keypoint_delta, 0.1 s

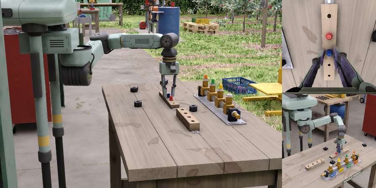R 129 474 1820, 0 100 0, -99 0 -16, 26. Base. Camera 518, 0 26 97, 100 1 0

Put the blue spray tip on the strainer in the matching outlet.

R500500500483499497517499503 B500500500
